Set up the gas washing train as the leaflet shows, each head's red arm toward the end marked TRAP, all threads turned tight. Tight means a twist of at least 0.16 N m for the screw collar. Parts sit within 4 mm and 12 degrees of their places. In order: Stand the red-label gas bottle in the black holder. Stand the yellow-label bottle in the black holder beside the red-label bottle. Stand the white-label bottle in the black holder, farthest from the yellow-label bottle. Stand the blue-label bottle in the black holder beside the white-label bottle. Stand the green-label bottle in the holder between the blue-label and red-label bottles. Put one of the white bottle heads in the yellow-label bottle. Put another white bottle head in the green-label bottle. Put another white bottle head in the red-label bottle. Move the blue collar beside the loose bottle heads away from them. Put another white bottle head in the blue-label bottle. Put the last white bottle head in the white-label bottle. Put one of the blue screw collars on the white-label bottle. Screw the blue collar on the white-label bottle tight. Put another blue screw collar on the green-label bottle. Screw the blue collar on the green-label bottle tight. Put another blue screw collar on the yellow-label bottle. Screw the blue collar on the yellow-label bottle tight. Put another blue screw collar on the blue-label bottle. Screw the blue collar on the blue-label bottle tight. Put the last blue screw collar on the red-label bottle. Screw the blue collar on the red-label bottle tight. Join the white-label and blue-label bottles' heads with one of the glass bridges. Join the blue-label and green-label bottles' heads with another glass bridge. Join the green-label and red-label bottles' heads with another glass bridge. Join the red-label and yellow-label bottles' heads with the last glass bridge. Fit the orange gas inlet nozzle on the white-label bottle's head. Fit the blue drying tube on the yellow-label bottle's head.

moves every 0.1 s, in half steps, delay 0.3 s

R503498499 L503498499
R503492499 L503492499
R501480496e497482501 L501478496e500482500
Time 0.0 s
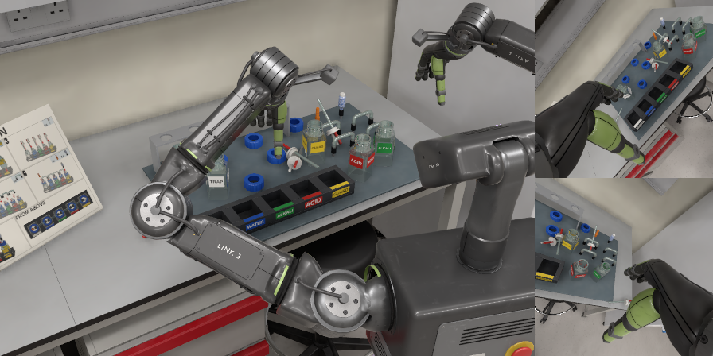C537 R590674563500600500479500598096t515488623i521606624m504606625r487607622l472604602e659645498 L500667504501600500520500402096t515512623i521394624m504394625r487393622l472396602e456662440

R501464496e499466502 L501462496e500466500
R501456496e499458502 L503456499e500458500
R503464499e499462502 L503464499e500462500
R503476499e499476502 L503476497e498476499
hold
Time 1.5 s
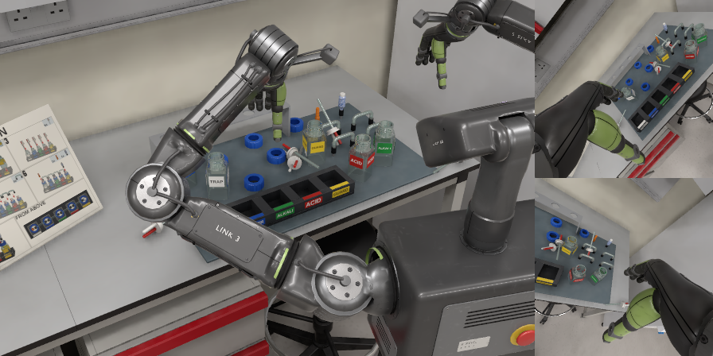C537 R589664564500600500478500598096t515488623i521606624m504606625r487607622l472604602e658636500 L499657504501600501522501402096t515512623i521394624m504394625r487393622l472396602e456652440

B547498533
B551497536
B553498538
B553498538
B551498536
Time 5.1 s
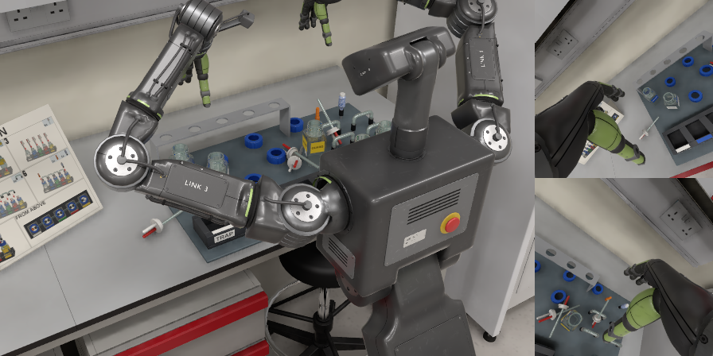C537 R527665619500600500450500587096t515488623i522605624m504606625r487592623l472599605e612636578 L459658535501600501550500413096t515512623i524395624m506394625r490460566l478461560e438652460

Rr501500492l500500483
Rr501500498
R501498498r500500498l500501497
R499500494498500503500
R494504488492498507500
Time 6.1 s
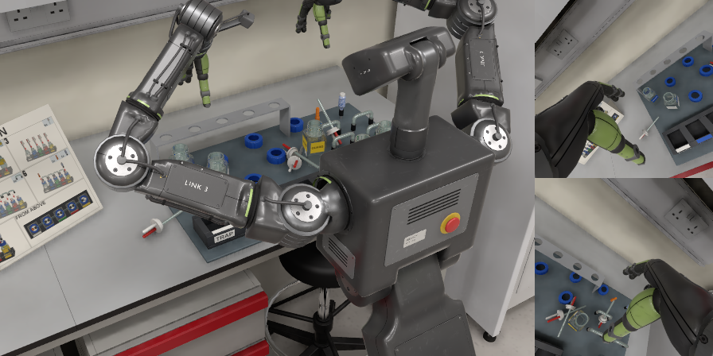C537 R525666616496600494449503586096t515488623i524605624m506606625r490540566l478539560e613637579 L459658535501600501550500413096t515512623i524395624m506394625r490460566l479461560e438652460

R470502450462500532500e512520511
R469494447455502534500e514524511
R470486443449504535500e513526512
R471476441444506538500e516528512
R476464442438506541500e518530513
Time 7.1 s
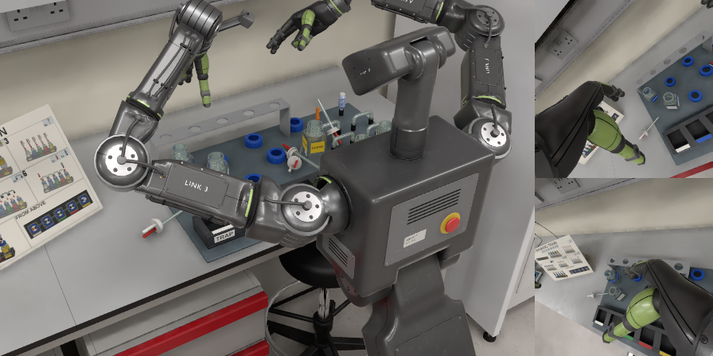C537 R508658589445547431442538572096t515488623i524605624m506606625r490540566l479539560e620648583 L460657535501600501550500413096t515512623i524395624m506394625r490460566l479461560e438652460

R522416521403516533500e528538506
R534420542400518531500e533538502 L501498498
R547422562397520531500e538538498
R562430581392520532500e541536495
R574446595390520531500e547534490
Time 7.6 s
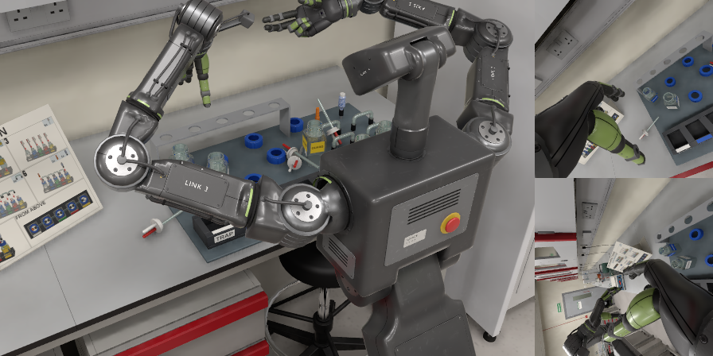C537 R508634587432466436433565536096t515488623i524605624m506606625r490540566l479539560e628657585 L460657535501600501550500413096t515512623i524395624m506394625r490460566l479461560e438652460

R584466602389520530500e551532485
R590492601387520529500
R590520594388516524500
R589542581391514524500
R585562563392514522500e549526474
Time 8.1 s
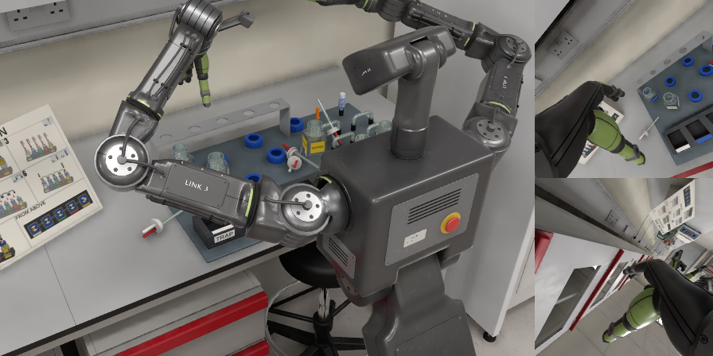C537 R525616613445418515417554485096t515488623i524605624m506606625r490540566l479539560e640666583 L459657535501600501550500413096t515512623i524395624m506394625r490460566l479461560e438652460

R578580540394512519500e545524473
R571592518397510516500e540520472
R565598496401508514500e544518468
R561600475403508510500e538514468
R556598457406510506500
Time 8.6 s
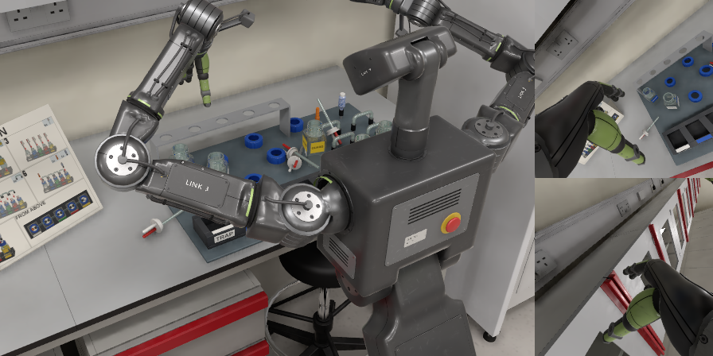C537 R550632636466468588406505465096t515488623i524605624m506606625r490540566l479539560e654672576 L460657535501600501550500413096t515512623i524395624m506394625r490460566l479461560e438652460

R555592439410512504500
R555584426416512500500
R552574416421510496500
R551566411428510494500
R549556410436510490500
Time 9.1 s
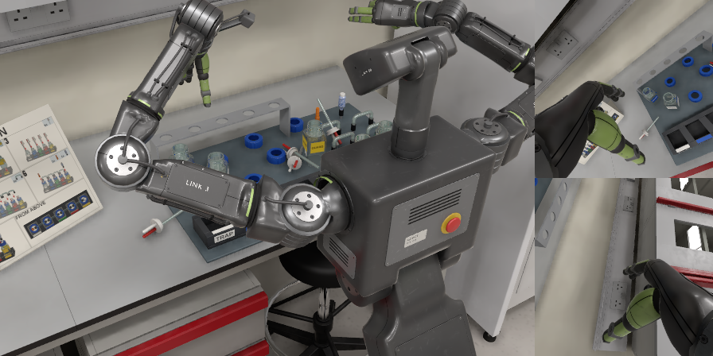C537 R567663628474548584405472486096t515488623i524605624m506606625r490540566l479539560e666676566 L460657535501600501550500413096t515512623i524395624m506394625r490460566l479461560e438652460

R545544412442510487500
R542536416448510486500
R537528423454508488500
R534520433461506489500
R530514443468504489500
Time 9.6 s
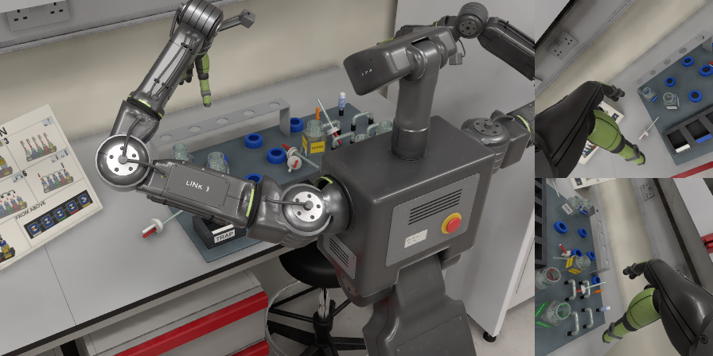C537 R581682603486591539403479514096t515488623i524605624m506606625r490540566l479539560e673677556 L460657535501600501550500413096t515512623i524395624m506394625r490460566l479461560e438652460

R526510452476504489500
R518508461482504491500
R513504472488502493500
R506500485
R502498494498500499500
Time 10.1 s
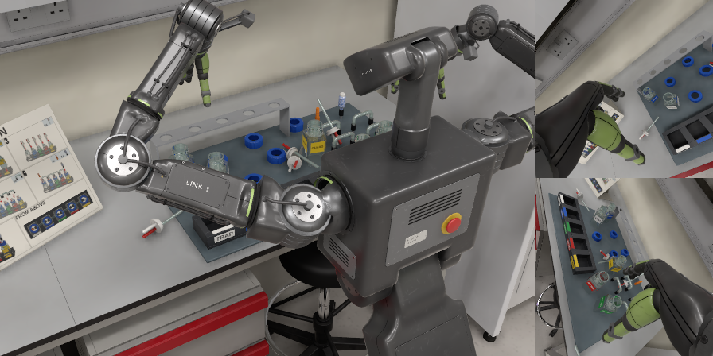C537 R591689584497600506403496524096t515488623i524605624m506606625r490540566l479539560e677677551 L460657535501600501550500413096t515512623i524395624m506394625r490460566l479461560e438652460

hold
hold
hold
hold
R501496496
hold
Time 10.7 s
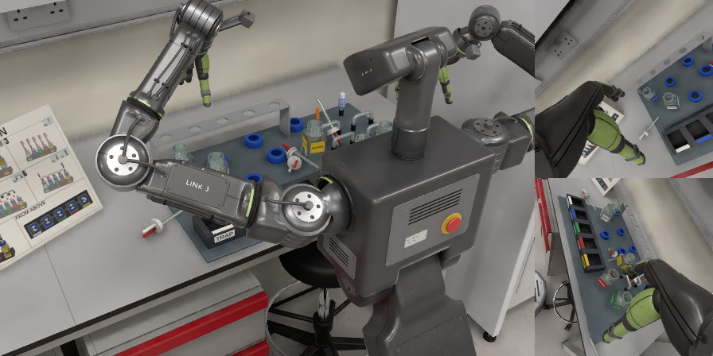C537 R593689581500600500403500525096t515488623i524605624m506606625r490540566l479539560e677677550 L460657535501600501550500413096t515512623i524395624m506394625r490460566l479461560e438652460

hold
R500498497
hold
E498500
E484499
E464498
E449498
E454498
hold
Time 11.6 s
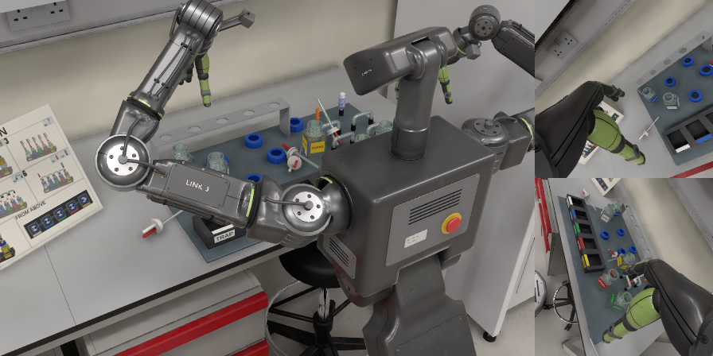C537 R593689580500600500403500525096t515488623i524605624m506606625r490540566l479539560e677677550 L460657535501600501550500413096t515512623i524395624m506394625r490460566l479461560e438652460

hold
hold
hold
hold
hold
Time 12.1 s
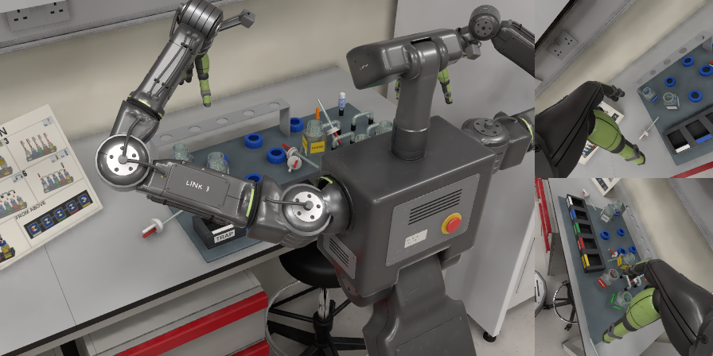C537 R593689580500600500403500525096t515488623i524605624m506606625r490540566l479539560e677677551 L460657535501600501550500413096t515512623i524395624m506394625r490460566l479461560e438652460

hold
R475522507500498500500t500511501i500485501m500488500 L501522474500518500500
R449548517500494500500 L501550448500536500500
R427566522500492500500t500514501i500488500m500488500 L497572429500550500500
R414574525500492500500t500511500m500490500 L495582417498560499500
R411580528500490500500t500505500i500496500m500495500 L498586411499564497500
R415580530501490503500t500504500m500495500 L500584415501564498500
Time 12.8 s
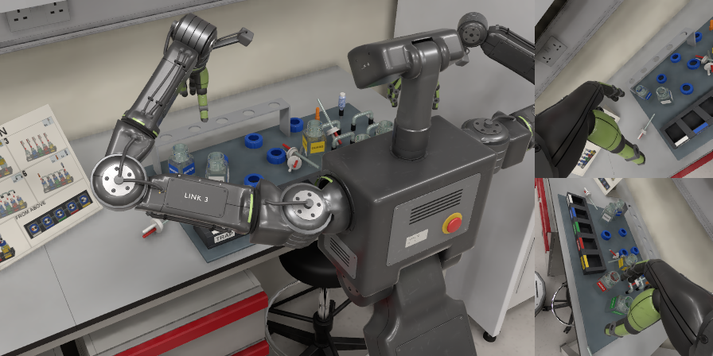C537 R586696583500600500403500522081t515498624i524591626m506595625r490540566l479539560e675677554 L460665528500600500533500406096t515512623i524395624m506394625r490460566l479461560e436658453

R426572529501492503500t500509500i499494500m500496500r500500499l500500499e443534554 L502572426501556498500
R442556522502494501500t500501500i500499500m500499500r501500500l500499500e450534544 L504556441500544500500
R468532512t500499500m501500500r500500501l500499500 L504530467500524500500
Rm500501500r500500501l501500500 L502508490
R502500501i500501500l500501500 L503500499498502499500
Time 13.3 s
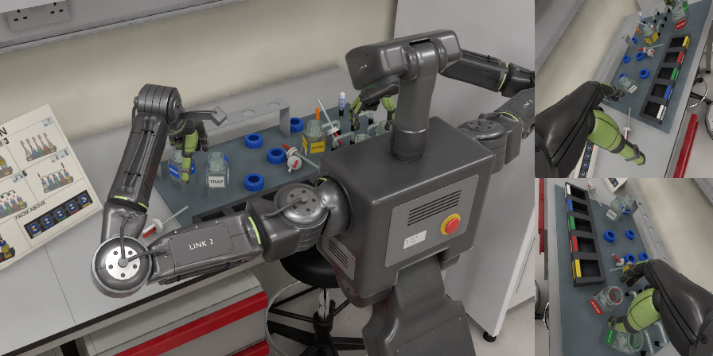C537 R563718591500600499401501514061t515510625i523585625m506586625r490540566l479539559e661682571 L459687507500600500479500402096t515512623i524395624m506394625r490460566l479461560e441676423

R503498499 L503498499
hold
hold
hold
L502498496
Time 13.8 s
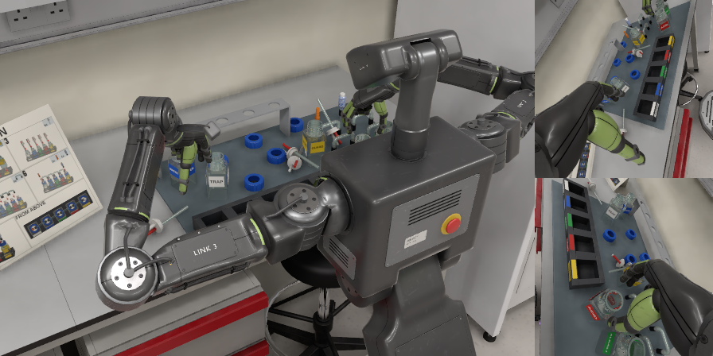C537 R560720592500600500401500514065t515507625i524586625m506587625r490540566l478539560e657685574 L459689505500600500472500404096t515512623i524395624m506394625r490460566l479461560e443678418

R503498499 L502496496
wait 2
R503498499
hold
R500508500t500504500i500495500m500495500
R497526501
R497538501t500504500i500495500m500495500
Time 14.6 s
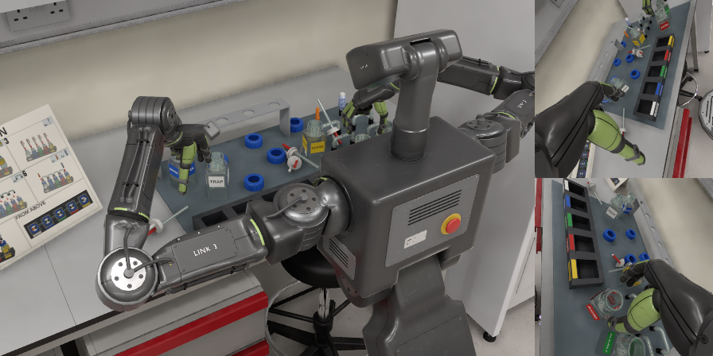C537 R561720592500600500401500514065t515507625i524586625m506587625r490540566l478539560e657685574 L459689505500600500472500404096t515512623i524395624m506394625r490460566l479461560e443678418

R500542500t500504500i500495500m500495500
R501532498t500504500i500495500m500495500
R501514498t500504500i500495500m500495500
Rt500504500i500495500m500495500
Rt500504500i500495500m500495500
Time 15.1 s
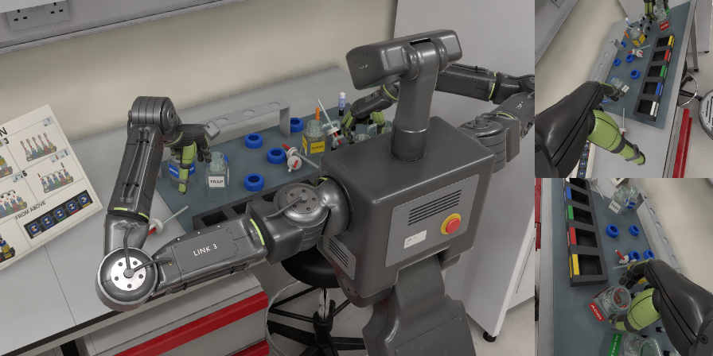C537 R560729592500600499401500513052t515512625i524579625m506580625r490540566l478539560e657687573 L459689505500600500472500404096t515512623i524395624m506394625r490460566l479461560e443678418

Rt500504500i500495500m500495500
Rt500504500i500495500m500495500
Rt500505500i500499500m500495500
Rt500500499m500495500
Rt500507499i499496499m500497499r500500499
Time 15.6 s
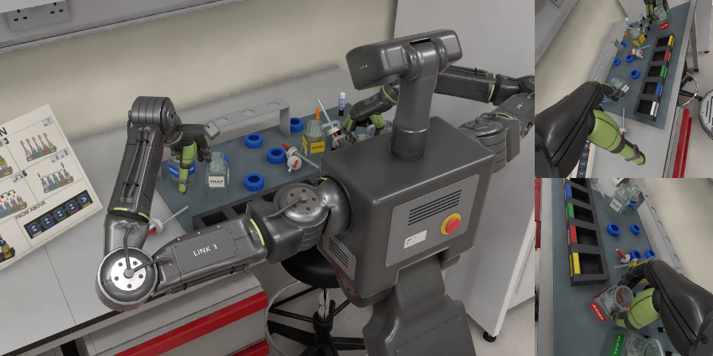C537 R560730592500600500401500514039t515518625i524572626m506572625r490540566l478539560e657688573 L459689505500600500472500404096t515512623i524395624m506394625r490460566l479461560e443678418

Rt501517497i499490498m500493497r500500497l501500498
R503480499t501522495i499489497m500491496
R503444497r500500497l501500497
R480424485502506501500t502523494i499488497m500489496r500500497
R447428461500516500500t502526493i498486497m500488496r500500497l501500498 L502498496
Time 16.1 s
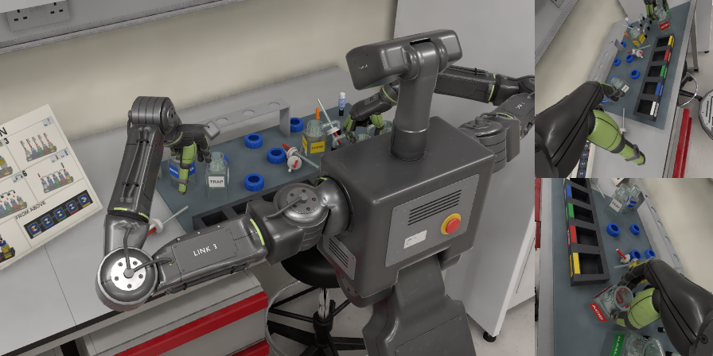C537 R560729592500600500401500513036t515520624i524570625m506570625r490540565l479539559e657688573 L459689505500600500472500404096t515512623i524395624m506394625r490460566l479461560e443678418

R417450441500524500500t503528492i498485496m499486495r500500497l500500498
R399476431500530500500t503529492r500500497l500500498e395492559
R390494427500534500500i498485496l500500498e367490557
R391498425500536500500m500486495r500501497l500501498e347488548
R405500434499532502500e355492530
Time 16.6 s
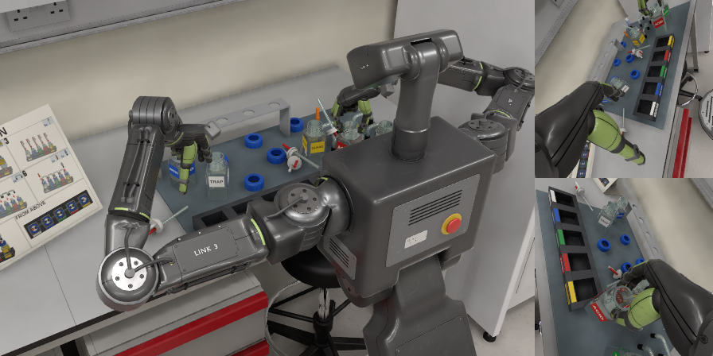C537 R547714584500600500404500527034t515520624i524570625m506569625r490540560l479540555e647685580 L460689504500600500472500404096t515512623i524395624m506394625r490460566l479461560e443678418

R428510446499524502500e382498514
R454508465501516503500r499501499l500501498e424498504 Le500500500
R485504485
hold
Rr500502499
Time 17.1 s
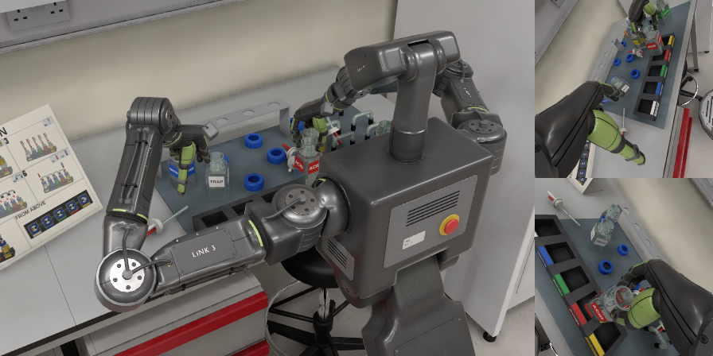C537 R521716567500600500415500552034t515520624i524570625m506569625r490541557l479541553e611683591 L459690504500600500472500404096t515512623i524395624m506394625r490460566l479461560e443679418

hold
hold
R501510498498500499500
R503522497496502498500
R503530497496502500500 L504498500
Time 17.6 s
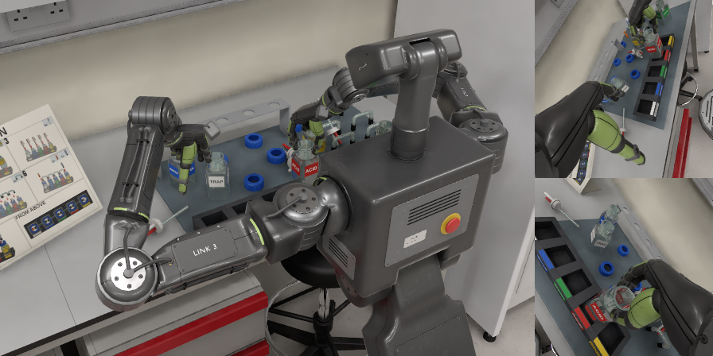C537 R520716566499600500416500554034t515520624i524570625m506569625r490543556l478541551e607683591 L459689504500600500472500404096t515512623i524395624m506394625r490460566l479461560e443678418

R504532500
R504536500
R503534499
R503520499
R503504499
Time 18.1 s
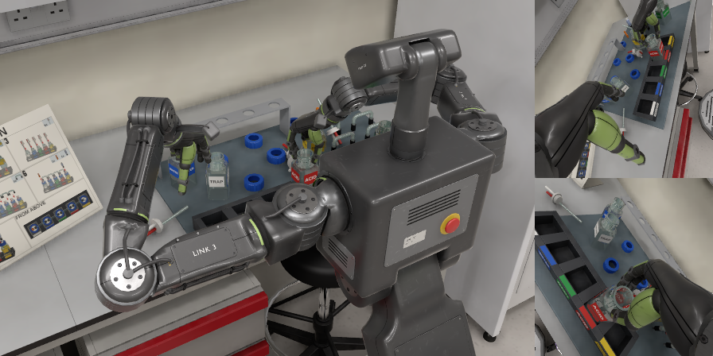C537 R520724566500600498416501554034t515520624i524570625m506569625r490543556l478541551e608687591 L459689504500600500472500404096t515512623i524395624m506394625r490460566l479461560e443678418

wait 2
Rt501515497i499492499m500493498
Rt500499500i500499500m500499500
Rt500498500i500502500m500502500
Rt500496500i500504500m500504500
Rt500492500i500511500m500512500r500499502l500499501
R503498499t500486500i500516500m500517500r500497503l501497503
